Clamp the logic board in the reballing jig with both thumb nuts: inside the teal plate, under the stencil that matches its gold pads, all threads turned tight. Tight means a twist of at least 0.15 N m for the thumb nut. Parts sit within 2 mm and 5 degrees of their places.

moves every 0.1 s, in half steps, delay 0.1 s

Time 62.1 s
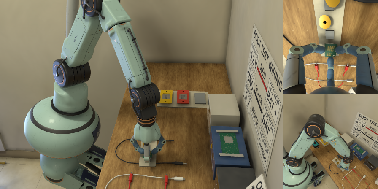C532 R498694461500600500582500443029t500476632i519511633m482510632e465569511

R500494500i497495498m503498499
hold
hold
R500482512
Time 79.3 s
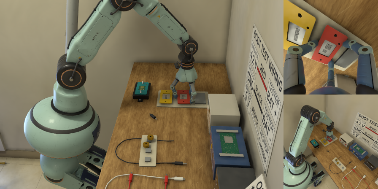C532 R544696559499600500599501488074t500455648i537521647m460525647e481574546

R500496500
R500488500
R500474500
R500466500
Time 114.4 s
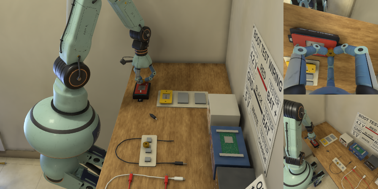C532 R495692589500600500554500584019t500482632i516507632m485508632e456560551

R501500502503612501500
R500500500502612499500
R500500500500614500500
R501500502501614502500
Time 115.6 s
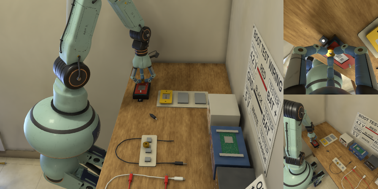C532 R495692589500600500499500400019t500483632i515508632m484508632e456560551

R501500502500564500500
R501500502500522500500
hold
hold
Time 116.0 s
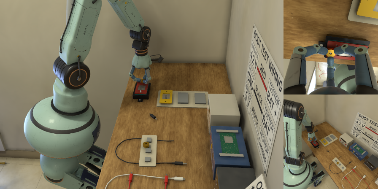C532 R495692589500600500450500413019t500483632i515508632m484508632e457560551

R501500502502496499500t500502499i495497498m505497497
R501500502502492499500t500499500i499500500m501500500
R501500502500482500500t500498500i502501500m498501500
R501500502500468500500t500495500i504502500m496502500
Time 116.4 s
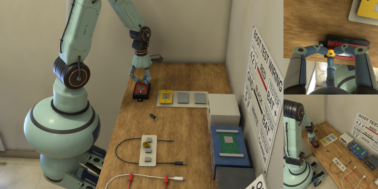C532 R495692589500600500452500412019t500483632i515508633m484508633e456560551

R500502500500434500500
R499502498497402499500m498502500
R500500500497390499500i502501500
R500500500500388500500
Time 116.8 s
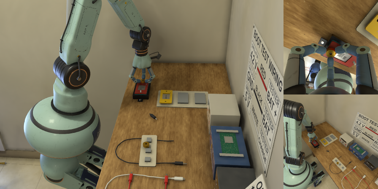C532 R495692589500600500499500400027t500478632i519510633m481510633e456560551

R500500500500386500500t500499501
R500500500500384500500
R500500500500386500500
R500500500499388498500
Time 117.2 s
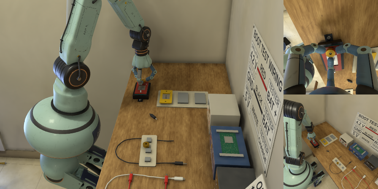C532 R495692589500600500576500435029t500477633i520511633m481511633e456560551

R500500500499386498500
R500500500498386501500
R500500500498386501500
R500500500499386498500
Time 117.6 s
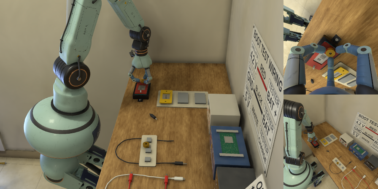C532 R495692589500600500599500516029t500477633i520511633m481511633e457560551

R500500500499386498500
R500500500498386501500
R500500500498386501500
R500500500500386500500
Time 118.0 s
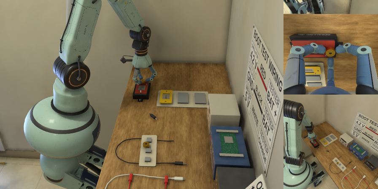C532 R495692589500600500551500586029t500477633i520511633m481511633e457560551

R500500500499386498500
R500500500499386498500
R500500500500386500500
R500500500500388500500
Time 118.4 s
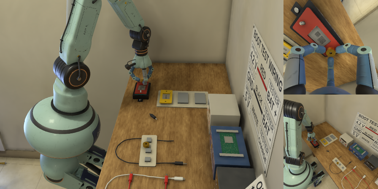C532 R495692589500600500467500594029t500477633i520511633m481511633e456560551

R500500500499386498500
R500500500499386498500
R500500500497388499500
R500500500497388499500
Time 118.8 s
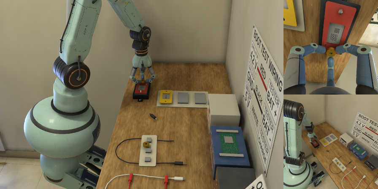C532 R495692589500600500406500535029t500477633i520511633m481511633e456560551

R500500500500386500500
R500500500500396500500
R500500500500436500500
R500500500500478500500
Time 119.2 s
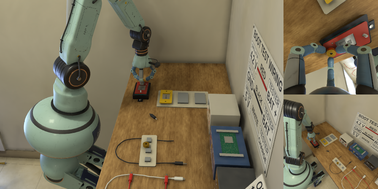C532 R495692589500600500411500454029t500477633i520511633m481511633e457560551

hold
hold
Rt500506500i495498500m505497500
R500500500500502500500
R500500500500506500500i495498500
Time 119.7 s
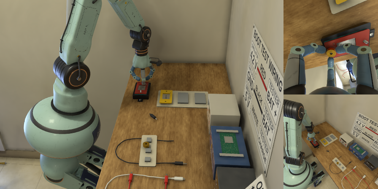C532 R495692589500600500416500445028t500478633i519511633m481511633e457560551

R500500500500510500500t500504500i495497500m501500500
R500500500500520500500t500500499i498499498m503499498
R500500500500538500500t500502498i495497496m506497496
R500502500500570500500t500503497i493497495m508495495
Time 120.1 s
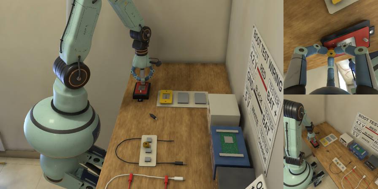C532 R495692589500600500412500453020t500483633i516509634m484510633e456560551

R500500500500598500500m506495496
R500500500500610500500t500504498i492497496m506495496
R500500500503614501500t500504497i491497494m507494495
R501500502503612501500t500505497i490497494m508494495
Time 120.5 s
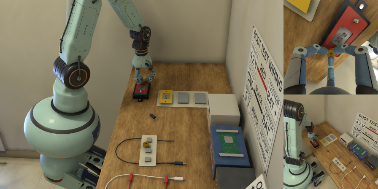C532 R495692589500600500404500529019t500483632i516508633m485509632e456560551

R501500502500614500500
R501500502500612500500
R501500502501612502500
R501500502501612502500
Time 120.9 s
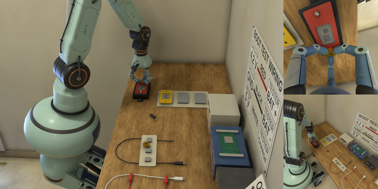C532 R495692589500600500450500587019t500483632i516508633m486509632e456560551

R501500502500614500500
R501500502500614500500
R501500502503612501500
R501500502503614501500
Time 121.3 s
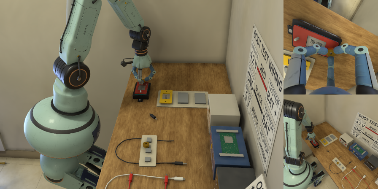C532 R495692589500600499533500594019t500483632i516507633m485509632e456560551

R501500502500612500500i489498494m507494495
R501500502500612500500
R501502502503614501500
R503502501503614501500
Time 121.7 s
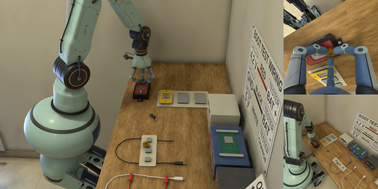C532 R495692589500600499593500536019t500482632i515508632m485508632e456560551

R503500501500612500500
R501502502500612500500
R500502500503614501500
R500502500503612501500
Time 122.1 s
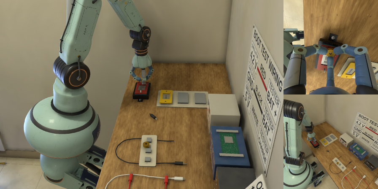C532 R495692589500600500582500442019t500482632i514508632m484508632e456560551

R500502500500612500500
R500502500500612500500
R500502500500614500500
R500502500501614502500
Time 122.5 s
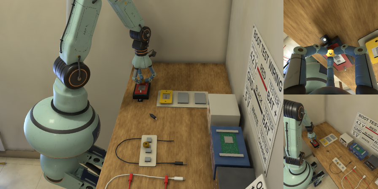C532 R495692589500600500521500402019t500483632i515508632m484508632e457560551

R500502500503604501500
R501502502500566500500
hold
hold
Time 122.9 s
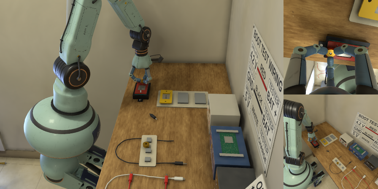C532 R495692589500600500452500412019t500483632i515508632m484508632e457560551

hold
Rt500502498i495498497m505497497
R498502501500492500500t500499500i499500500m501500500
R498502501500482500500t500498500i502501500m498501500
R500502500500466500500t500495500i504502500m496502500
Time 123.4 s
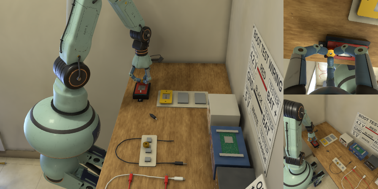C532 R495692589500600500454500411019t500482631i515509633m484508633e457560551

R500502500500432500500m496502500
R500500500499402498500
R500500500499390498500i502501500m499501500
R500500500500386500500t500500501m500501500
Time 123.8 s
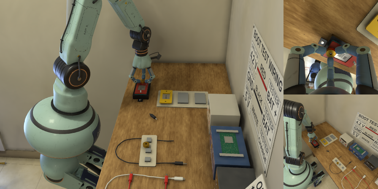C532 R495692589500600500499500400027t500478632i518511632m480510633e457560551

R500500500500386500500
R500500500500386500500t500500501
R500500500500386500500
R500500500500386500500
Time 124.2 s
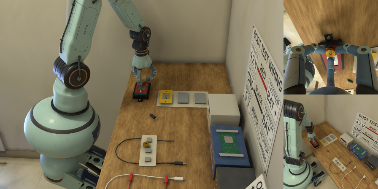C532 R495692589500600500575500434029t500478632i519511632m480511633e457560551

R500500500499386498500
R500500500499386498500
R500500500497386499500
R500500500497386499500
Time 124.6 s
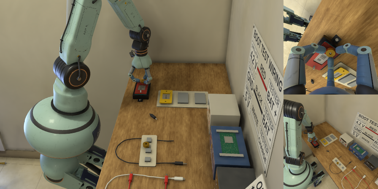C532 R495692589500600500599500516029t500478633i519511632m480511633e456560551

R501500502500388500500
R500500500500386500500
R500500500497386499500
R500500500497386499500
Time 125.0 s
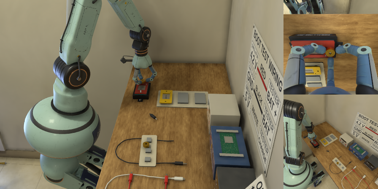C532 R495692589500600501552500585029t500478633i519511632m480511633e457560551

R500500500500386500500
R500500500500388500500
R500500500499386498500
R500500500497386499500
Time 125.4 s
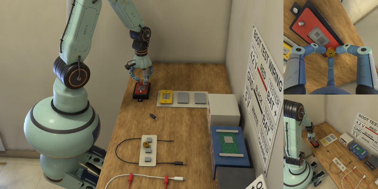C532 R495692589500600500468500595029t500478633i519511632m480511633e457560551

R500500500497386499500
R500500500500386500500
R500500500500388500500
R500500500499388498500
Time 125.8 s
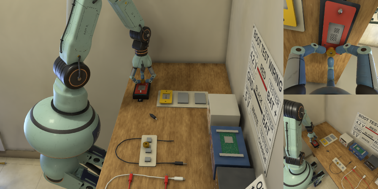C532 R495692589500600500407500536029t500478633i519511632m480511633e457560551

R500500500499386498500
R500500500500394500500
R500500500500436500500
R500500500500478500500
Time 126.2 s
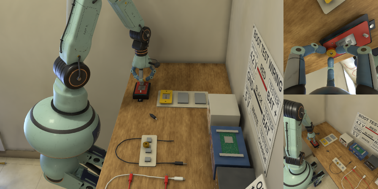C532 R495692589500600500411500454029t500478633i519511632m480511633e457560551

hold
hold
Rt500505500i496497500m504498500
hold
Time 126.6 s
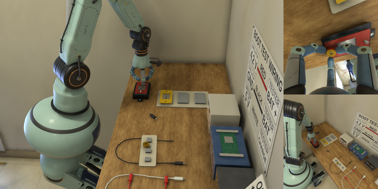C532 R495692589500600500416500445029t500478633i519511632m480511633e457560551

Rt500505500m504498500
Rt500504500i499500500m505497500
Rt500504500m500500499
Rt500501498i495497497m505497497
Rt500505495i488493492m511494492
Rt500508493i484491489m515492489
R500500500500508500500m514493490
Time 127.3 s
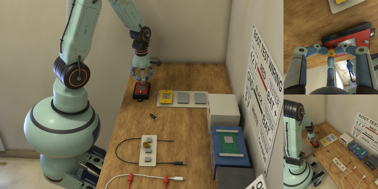C532 R495692589500600500416500446019t500484632i516509632m485508632e457560551

R502500499500546500500t500509494
R502500499500586500500
R500500500500602500500t500510493i484491488m515492489
R500500500501606502500t500511492i482490486m517491487
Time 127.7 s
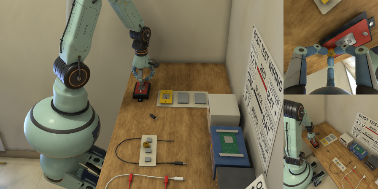C532 R495692589500600500403500477019t500484632i516509632m485508632e457560551

R500500500501608502500t500513491i480489484m519490485
R500500500500608500500
R500500500500608500500
R498500501501606502500
